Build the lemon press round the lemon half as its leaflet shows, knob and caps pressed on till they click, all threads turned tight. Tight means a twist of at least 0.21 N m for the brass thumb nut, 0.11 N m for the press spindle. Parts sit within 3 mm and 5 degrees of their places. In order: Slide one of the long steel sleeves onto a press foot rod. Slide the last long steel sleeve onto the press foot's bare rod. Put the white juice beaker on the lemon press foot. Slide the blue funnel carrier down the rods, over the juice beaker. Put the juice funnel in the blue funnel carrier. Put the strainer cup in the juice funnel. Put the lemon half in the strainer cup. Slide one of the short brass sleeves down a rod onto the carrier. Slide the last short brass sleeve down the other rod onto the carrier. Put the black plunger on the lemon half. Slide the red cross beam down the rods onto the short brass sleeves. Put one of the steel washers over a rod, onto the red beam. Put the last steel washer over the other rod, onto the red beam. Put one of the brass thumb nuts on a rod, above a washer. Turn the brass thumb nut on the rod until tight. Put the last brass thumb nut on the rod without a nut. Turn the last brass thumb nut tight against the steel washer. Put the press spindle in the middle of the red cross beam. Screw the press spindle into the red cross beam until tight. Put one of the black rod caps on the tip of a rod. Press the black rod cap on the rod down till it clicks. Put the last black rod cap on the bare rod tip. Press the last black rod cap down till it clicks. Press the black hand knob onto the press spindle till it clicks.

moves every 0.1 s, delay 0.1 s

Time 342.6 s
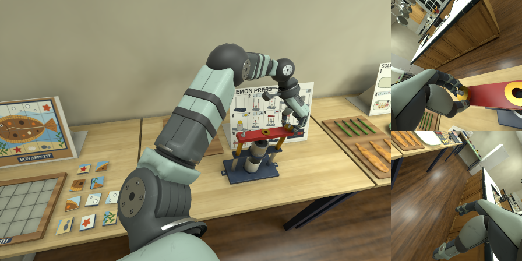C547 R611594222500600500600500500081t513492603i520586605m505588606r491534555e554510171 L584609359500600500428500570018t513477604i521443606m505449604r491464546e515546338 E565546

L496498495500507500500
L496498495500503500500i497519493m500507497
hold
hold
L497499495500507501500
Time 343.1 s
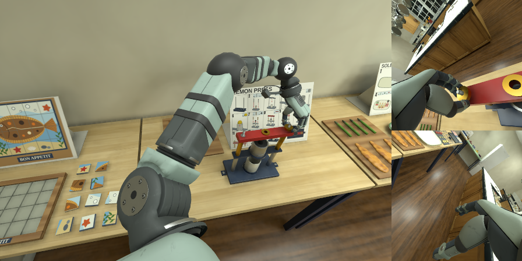C547 R611594222500600500600500500081t513492603i520586605m505588606r491534555e554510171 L584609359501600500433500574018t513477604i520443606m504449604r491464546e515549339 E565546

L497499495500512501500
L496498496500513500500
L496499495500512500500
L496499495500507501500
L495498495500503501500t496475490m501505498
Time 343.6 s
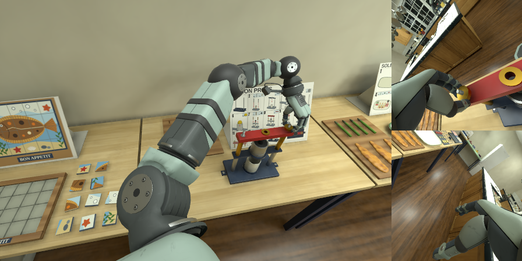C547 R611594222500600500600500500081t513492603i520586605m505588606r491534555e554510171 L584609359501600500447500585018t515477604i519443606m504450604r491464546e517557341 E565546

hold
hold
L495498495500500500500t494482494i499515496m501502499
L494499495500498500500t493486496i500512497m501500500
L495499495500494501500t493490497i500511497m501498500
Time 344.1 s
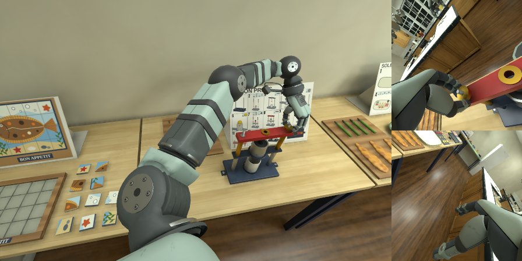C547 R610594222500600500600500500081t513492603i520586605m505588606r491534555e554510171 L584609359501600500445500584019t513477604i519442606m505448605r491464546e516556341 E565546

L495499495500489501500t494492498i500510498
L496499495500485501500t496494498i500509498
L497499496500482501500t499495499i500508498m500501500
L497499497500481500500t501496499i499507498m500501500r500500501
L497499498500482500500t502496499i499506498
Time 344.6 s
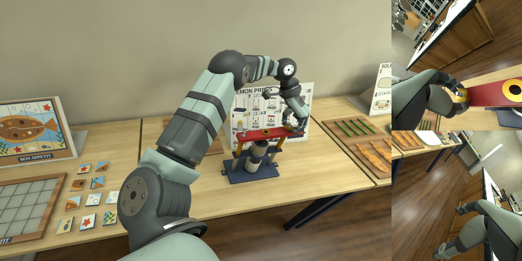C547 R611594222500600500600500500081t513492603i520586605m505588606r491534555e554510171 L584609359500600500422500563021t508478604i520444606m505445605r491464547e516544337 E565546

L498499498500489500500t504496500r500501502
Li499505499r500501502
L498499499t506496500
Lr500501502
Lt506494499i499506499m500503499
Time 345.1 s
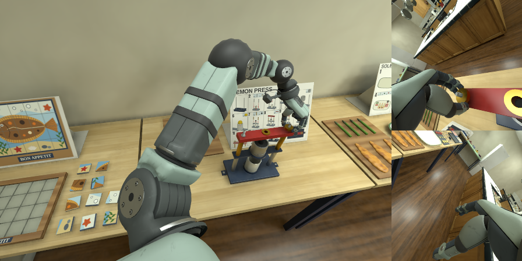C547 R611594222500600500600500500081t513492603i520586605m505588606r491534555e555510172 L584609359500600500419500558022t510479604i520444606m505445605r491465549e516540335 E565546

Lt506483495i498512496m500508497e497500502
L498499499t507472489i497517494m499514494
Lt507468486i497519492m499515493r500499498e493499504
Lt508468486i497521492m499516493e491499504
hold
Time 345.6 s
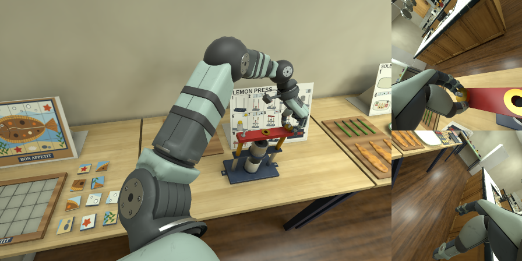C547 R611594222500600500600500500081t513492603i520586605m505588606r491534555e555510172 L584609359500600500419500558019t510477604i520445606m505446605r491464548e512539336 E565546

L499499499r500499498
L499499499500504500500
L499498499500511500500
L499499498500515501500
L498499498500515501500
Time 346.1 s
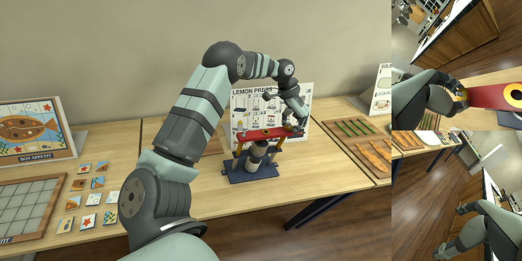C547 R611594222500600500600500500081t513492603i520586605m505588606r491534555e555510171 L584609359500600500430500572019t513478604i520444606m505448605r491464547e514545338 E565546

L498499498500515500500
L497499497500516500500
L497499497500516500500m500512494
L497499497500516500500
L496499497500511500500e506512501
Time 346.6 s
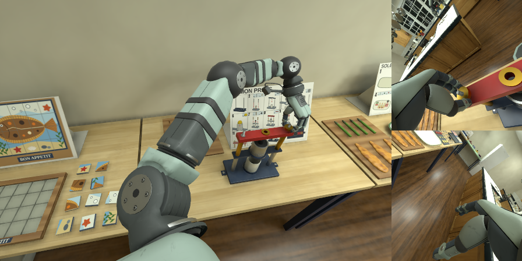C547 R611594222500600500600500500081t513492603i520586605m505588606r491534555e554510171 L584609359500600500452500588018t519477604i519443606m504450604r491464547e517557341 E565546

Lt498468485i498523491m500510495e502503500
hold
Lt496468486i497523491m500509496
Lt497472489i493520493m500508497
Lt499489497i494508498m501505498
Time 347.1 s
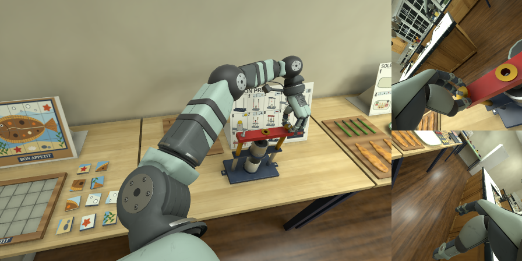C547 R611594222500600500600500500081t513492603i520586605m505588606r491534555e554510171 L584609359501600500455500589018t517477604i523444606m504448605r491464547e517556342 E565546

Lt502501500i499499500m501502499
Lt502502500i501499500m501501499
Li500499500
Lt500501500m500500499
Lt500502500i499498500m500499500
Lt499506500i499495499m501493500r500501502
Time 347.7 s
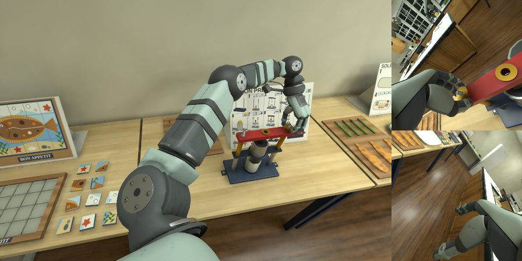C547 R611594222500600500600500500081t513492603i520586605m505588606r491534555e554510171 L584609359501600500455500589023t519480604i523441606m504447605r491464547e517557342 E565546

Lt496508500i499492499m501488500r500502505
Lt495507500i497493499m502485499r500502505
Lt495504500i498497499m502487499r500502505
Li498500500m501496500r500501504
L500499498t498500500m500502501r500500503
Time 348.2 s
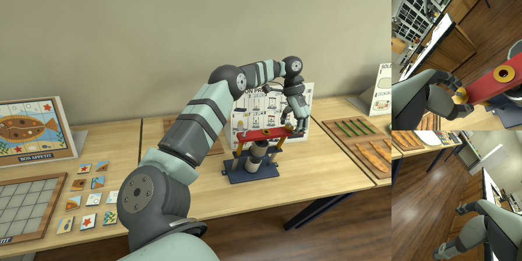C547 R611594222501600500600500500081t513492603i520586605m505588606r491534555e555510172 L584609359500600500455500589042t514487604i521434605m506431604r491466552e518557342 E565546

L499492498r500500502
L498484498
L491477497500496500500e490480498
L481473497500491500500t500501500i500499500m500499500
L470477496501487500500t500503500i500497500m500497500
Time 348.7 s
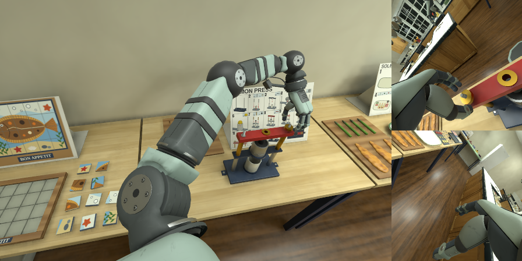C547 R611594222500600500600500500081t513492603i520586605m505588606r491534555e555510172 L581602358500600500451500587040t513487604i520434605m505434605r491467555e511547341 E565546

L463486496500484500500
L461492498500482500500
L462498502500481500500
L466504506500481500500
L469509511500482500500
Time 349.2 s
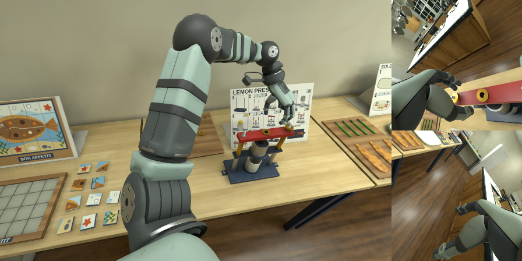C547 R611594222500600500600500500081t513492603i520586605m505588606r491534555e556510172 L562597359501600500425500566046t513490604i520431605m505431605r491467555e496527334 E565546

L471513516500482501500
L472518519500482501500
L474520520500482500500
L474520521500481500500
L474521521501481500500
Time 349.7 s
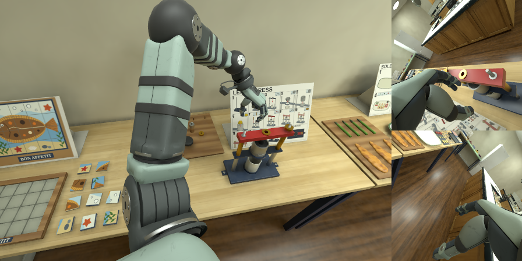C547 R611594222500600500600500500081t513492603i520586605m505588606r491534555e556510172 L546608371500600499405500532046t513490604i520431605m505431605r491467555e488525333 E565546

L475521521501482500500
L475520521500482501500e488508508
L474521521500482501500
L475521521501481500500
L475522521501481500500
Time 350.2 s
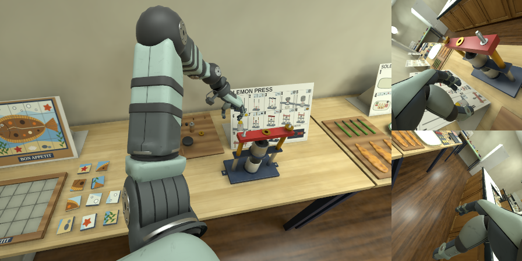C547 R611594222500600500600500500081t513492603i520586605m505588606r491534555e556510172 L533619382500600499400500501046t513490604i520431605m505431605r491467555e481529338 E565546

L475523521501482500500e500513510
L475525521500482500500e501515511
L475528522500481500500
L476531522501481500500
L475533523501482500500
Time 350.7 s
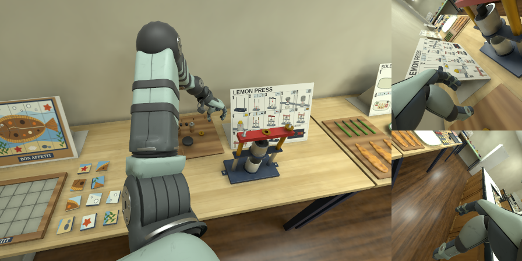C547 R611594222500600500600500500081t513492603i520586605m505588606r491534555e556510172 L520634395500600499406500465046t513490604i520431605m505431605r491467555e479538344 E565546

L476535523501482500500
L477536521501482500500
L480536519501484500500
L487530512500490500500
L494520504500496500500
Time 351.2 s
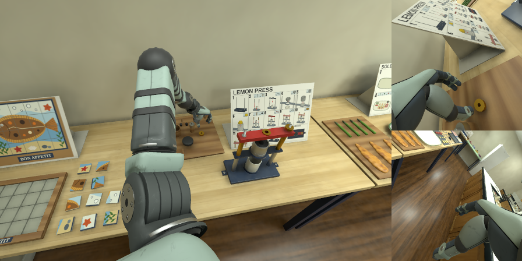C547 R612594222500600500600500500081t513492603i520586605m505588606r491534555e556510172 L508655408500600499423500437046t513490604i520431605m505431605r491467555e474555351 E565546

L499510499
hold
hold
hold
L499499499
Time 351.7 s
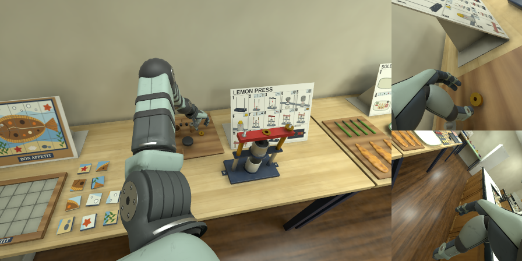C547 R612594222500600500600500500081t513492603i520586605m505588606r491534555e556510172 L508658408500600500423500436046t513490604i520431605m505431605r491467555e474557352 E565546

hold
L500501498
L501506498
L501513498
L501519498
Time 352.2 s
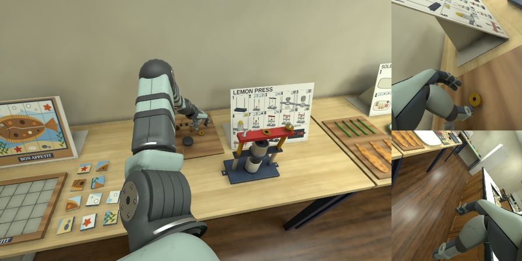C547 R612594222500600500600500500081t513492603i520586605m505588606r491534555e556510172 L508661408500600500423500436046t513490604i520431605m505431605r491467555e474560352 E565546

L500522497t500496500i500503500m500503500
L500517498501500500500i500501500m500501500
L500510498t500492500i499503500m500503500r500500499
L499504498t500499500i500502500r500500501
Lt500498500
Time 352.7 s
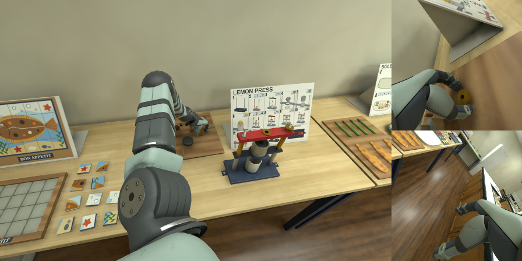C547 R612594222500600500600500500081t513492603i520586605m505588606r491534555e556510172 L509670407500600500423500436038t513484604i520434605m505434605r491467555e473567353 E565546

Lt500502500m500501500r500500501
L500498499t500498500i500503500m500502500
Lt500496500i500505500m500505500
Li500505500
Lt500496500i500506500m500505500
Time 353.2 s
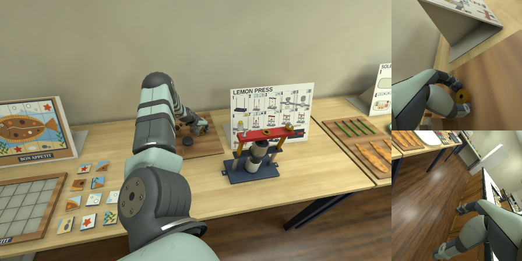C547 R612594222500600500600500500081t513492603i520586605m505588606r491534555e556510172 L509670408500600500423500436030t513482604i520439605m505439605r491467556e473567353 E565546

Lt500496500i500506500m500505500
Li500506500m500505500
Lt500499500i500506500m500505500
Lt500501500i500501500m500505500
Lt500495499i499503499m500501499
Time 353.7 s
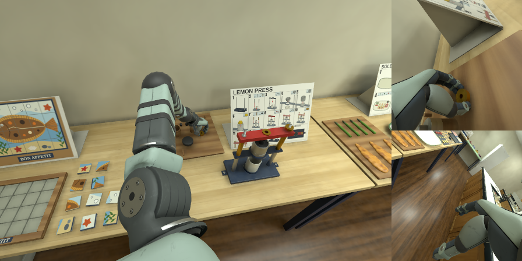C547 R612594222500600500600500500081t513492603i520586605m505588606r491534555e556510172 L509670408500600500423500436025t513482605i520444606m505445606r491467556e473567353 E565546

Lt501489498i499504499m500501499r500500498
Lt501487497i499505498m500502498
Lr500500497
Li499507498m500505498
Lr500500498
Lr500500498
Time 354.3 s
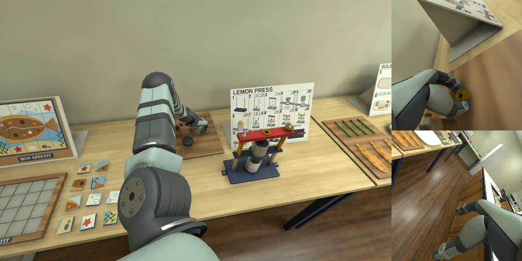C547 R612594222500600500600500500081t513492603i520586605m505588606r491534555e556510172 L509670408500600500423500436023t513480604i520444605m506444605r491466551e473567353 E565546

hold
Lt501489498r500500498
hold
Lr500499498
L500498498
hold
L500498498r500499498
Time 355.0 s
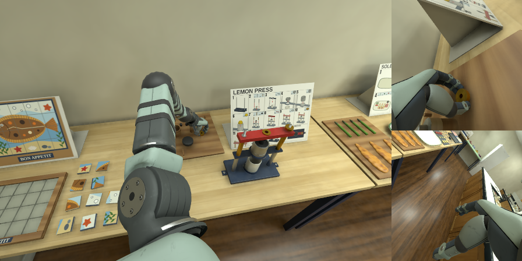C547 R612594222500600500600500500081t513492603i520586605m505588606r491534555e556510172 L509670407500600500423500436023t513480605i520444605m506444605r491466549e473567353 E565546

hold
hold
L500492498
L502483497500499500500
L511471493500496500500
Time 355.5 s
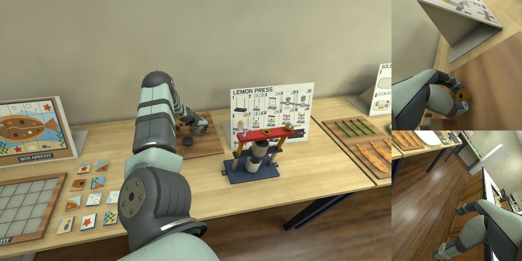C547 R612594222500600500600500500081t513492603i520586605m505588606r491534555e556510171 L509668407500600500423500436023t513480605i520444605m506444605r491465547e474563353 E565546

L519462489500492500500e511463492
L524457487500491500500
L525456486500490500500t502488497r500499499
L525455486500490500500
L526455486500490500500t502489497m499503499
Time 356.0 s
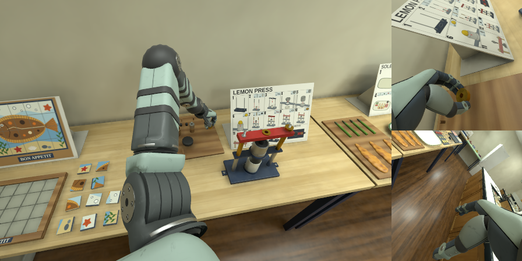C547 R611594222500600500600500500081t513492603i520586605m505588606r491534555e556510172 L522644401500600500436500423022t513479604i520444606m506445604r491464547e481541346 E565546

L526456486500490500500t501491498m499502500
L526456485500490500500t501492498i499506499
L525455483500490500500m500502500r500500501
L524455481500489500500e514473472
L521457476500487500500e514474470
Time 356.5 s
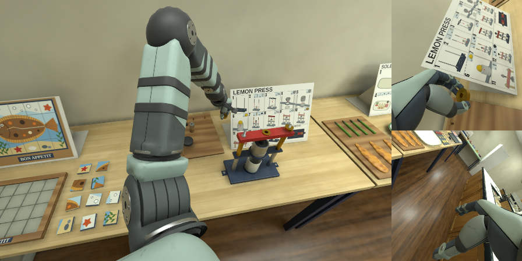C547 R611594222500600500600500500081t513492603i520586605m505588606r491534555e555510172 L536620392500600500452501412022t513479604i520443606m505444605r491464547e489523331 E565546

L518458472500485500500e516475466
L515459469500483500500e516477463
L513461466499483500500
L510464464499483500500t501491498i499507498m500503499
L508468462500482500500t501490498i499508498
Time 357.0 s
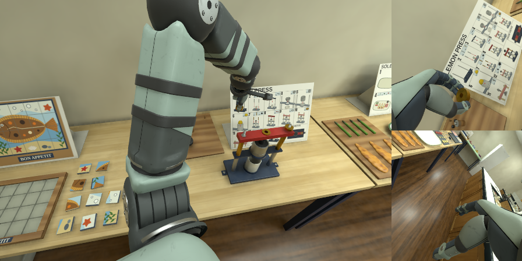C547 R611594222500600500600500500081t513492603i520586605m505588606r491534555e555510172 L543600378500600500479500402022t513479604i520444606m505444605r491464547e496511311 E565546

L503480460500482500500t502489498m500504499
L498493458500482500500r500500499
L495504458499484500500
L493512463499486500500
L494515478500491500500t501490498m500502499
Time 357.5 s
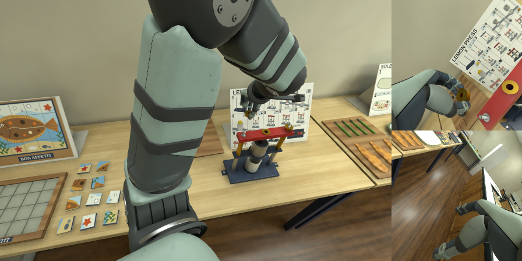C547 R611594222500600500600500500081t513492603i520586605m505588606r491534555e555510173 L543595356500600500512500401022t513479605i520444606m505445605r491464547e501507295 E565546

L497514491t501491498i499507498
L499509498499499501500t501492498
Lr500500501
Li499506498
hold
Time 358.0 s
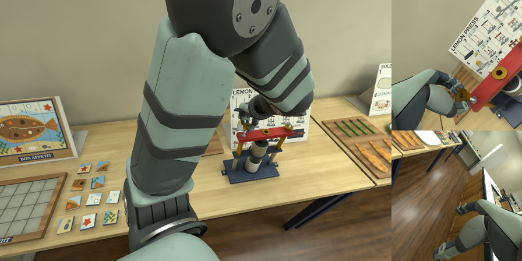C547 R611594222500600500600500500081t513492603i520586605m505588606r491534555e555510172 L542600351499600500518500402022t513480604i521444606m505445605r491464547e504508294 E565546

hold
hold
L499500500
hold
L498500500
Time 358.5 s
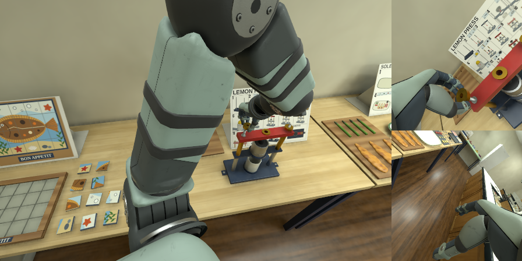C547 R611594222500600500600500500081t513492603i520586605m505588606r491534555e555510172 L542600352499600500518500402022t513479604i521444605m505445605r491464547e504508295 E565546

hold
hold
hold
L498501500501500500500
L497502500502500500500
L497503499
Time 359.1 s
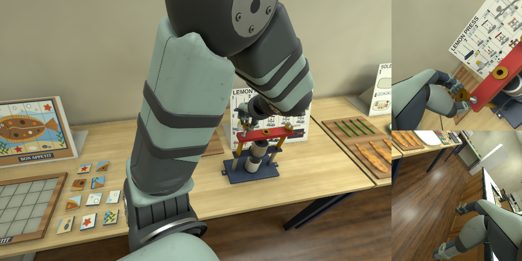C547 R611594222500600500600500500081t513492603i520586605m505588606r491534555e555510172 L541601352499600501518501402022t513479604i521444605m505445605r491464547e504508295 E565546

L498504499
L499506499
L499508499
hold
L499501500
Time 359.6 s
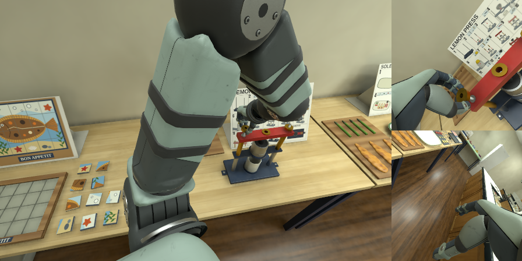C547 R611594222500600500600500500081t513492603i520586605m505588606r491534555e555510172 L541604352499600502518502402022t513479604i521444605m505445605r491464547e506509296 E565546

hold
hold
L499503499
L499507499
L499509499
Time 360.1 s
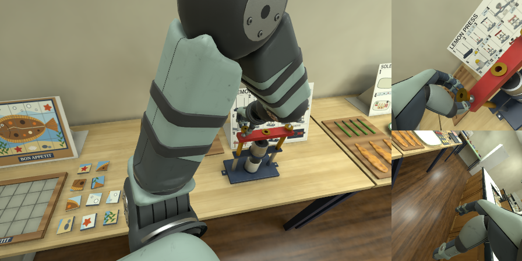C547 R611594222500600500600500500081t513492603i520586605m505588606r491534555e555510172 L541605352499600502518502402022t513479604i521444605m505445605r491464547e507509297 E565546

L499508500
L499504500
hold
L499500499t502490498i498507499
hold
L499500499500501500500t502489498
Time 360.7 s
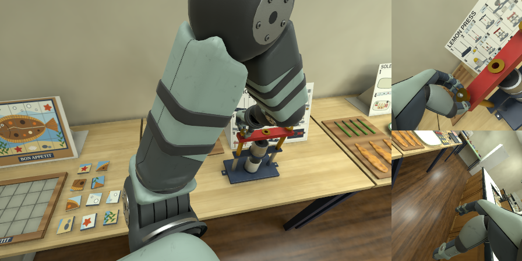C547 R611594222500600500600500500081t513492603i520586605m505588606r491534555e555510172 L541608352499600502518502402022t513479604i520444606m505445605r491464547e509510298 E565546

L499500500499503499500t502484496i499510497m500504499
L498500501499506499500t503482494i499512496m500506498
L499500501499514499500t503480494i499513496m500507498
L499500501499522500500t502482495i498511497m500505499r500500499
L499500501500525500500t502485496i498509497m500503499
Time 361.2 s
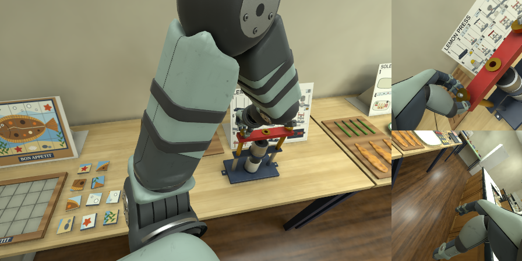C547 R611594222500600500600500500081t513492603i520586605m505588606r491534555e555510173 L541608352500600500496500400021t513479604i520445606m505446605r491464547e502509301 E565546

L500500500500526500500t502484496
L500500500500526500500
L500501500500528500500t501485496e488497498
L500500500500534500500e502496485
L500499499500538500500t501483495e500498495
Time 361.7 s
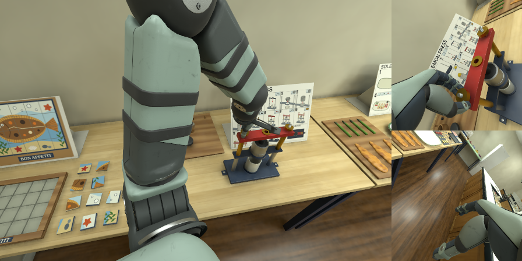C547 R612594222501600500600499500081t513492603i520586605m505588606r491534555e556510172 L542608352500600500450500413022t513479604i519444605m505446604r491464546e494507301 E565546

L501500499500542500500t501481494i499511497m501504498e497503511
L500500499500547499500t501485496i499509498m501503499e503507519
L500499499500550499500t502484496i499509498e515511523
L501499499500551500500t502482495i499511497m500505499e523516526
L501499498500551500500t502480494i498512496m500507498
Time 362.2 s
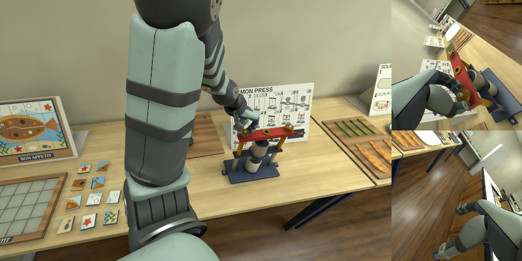C547 R612594222501600500600499500081t513492603i520586605m505588606r491534555e556510172 L543608352500600500402500481022t513479604i520444606m506445605r491464546e499511311 E565546

L501499498500551500500e504520534
L500499498500551500500
L500499497500550500500m499505498
L499499497500550500500
L499499497500550500500t501483495i499510497m500504498
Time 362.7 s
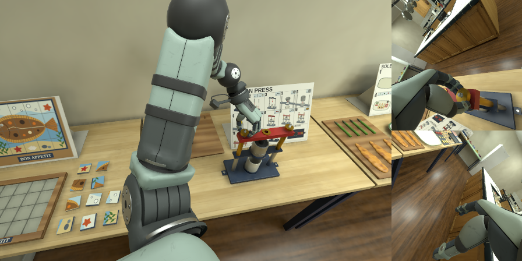C547 R611594222500600500600500500081t513492603i520586605m505588606r491534555e555510172 L543608351501600500436500577021t513479604i519444605m505446605r491464546e501523328 E565546

L499499498500544501500t501486496i500509498m500503499
L499499498500536500500
L499499498500526500500
L499499498500516500500i498510497e500508506
L498499498500508500500
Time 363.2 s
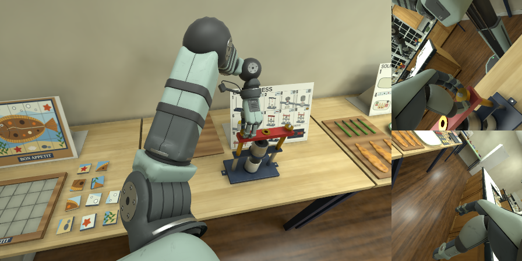C547 R611594222500600500600500500081t513492603i520586605m505588606r491534555e555510172 L542608351501600500491500600021t513478604i521443606m505445605r491464546e504532335 E565546

hold
Lt502485496i499511497m500505498
Lt502483495i499512497m500506498
L499499498t502486496i499510497m500505498
Lt502484495i498511496
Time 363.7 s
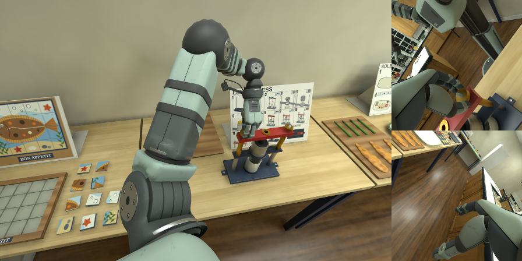C547 R611594222500600500600500500081t513492603i520586605m505588606r491534555e555510172 L542608351501600500495500600021t512478604i520444606m505445605r491464546e504533336 E565546

Lt502486496i498510497m500504498
Lt502487497m500503499e507505501
Lt501494499i500504500m500502500
Lt500499500i501500500m500500501
L499498499500498500500t500501500m500499500
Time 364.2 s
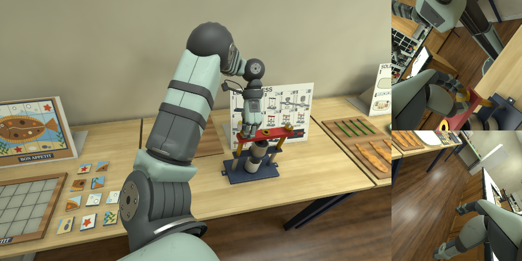C547 R611594222500600500600500500081t513492603i520586605m505588606r491534555e555510172 L542608351501600500495500600023t512479604i520443606m505445605r491464546e505534336 E565546

L499499499500497500500i500499500
L499499498501493500500t500501500m500499500e494493498
L499499498501486500500t500501500i499498500m500498500
L499499498500476500500t500505500i499494500m500494500r500500501
L499499499500465500500t500508500i500491500m500491500r500501504
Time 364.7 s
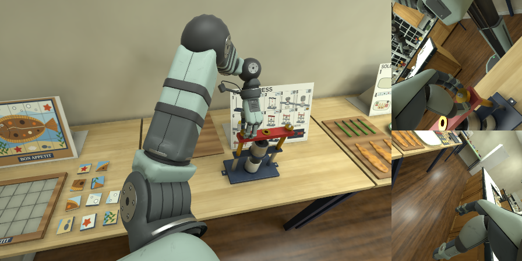C547 R611594222500600500600500500081t513492603i520586605m505588606r491534555e555510172 L542608351500600500465500594031t512483604i520439606m505440605r491464547e502529333 E565546

L499499499500457500500t501507500i500493500r500502506
L499498499501453500500t501504500i500497499r500502506e494477477
L500498499501451500500r500501505
L500499499501450499500
L500499499500450499500r500500502
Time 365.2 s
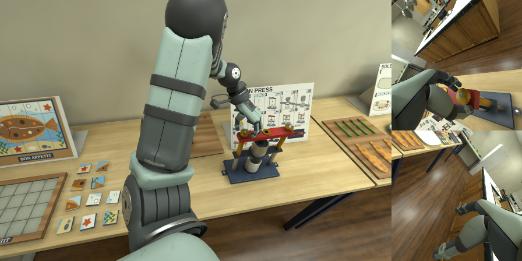C547 R611594222500600500600500500081t513492603i520586605m505588606r491534555e555510172 L543608352500600500404500528041t513488604i520434605m505434606r491466554e498516320 E565546

L499499500500450500500e515484463
L499499500501450500500e527488457
L500499499501451500500t500499500
L500499499500451500500
L499499499500450499500
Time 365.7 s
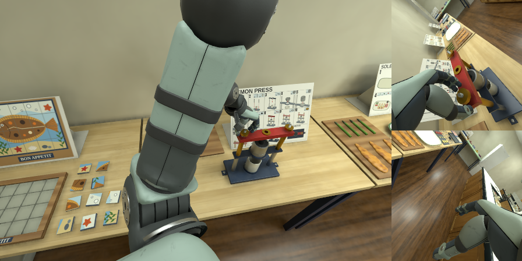C547 R611594222500600500600500500081t513492603i520586605m505588606r491534555e556510172 L542608352500600500422500437041t513488604i520434605m505434606r491466555e510510296 E565546

L499499499500450499500e536511445
L499500499500450500500e523511455
L499500499500450500500e509506474
L498499500500450500500e502501494
L498499500500449500500e501500513
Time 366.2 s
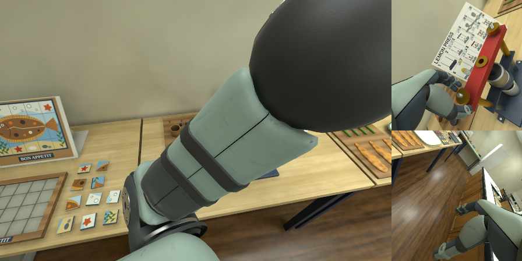C547 R611594222500600500600500500081t513492603i520586605m505588606r491534555e555510173 L541608353500600500497500400041t513487605i520434605m505434606r491466555e519513278 E565546

L499500500500449500500e505503523
L499500500500450500500
L500500499500449500500
L500500498500453500500
L499500498500460500500m501501500
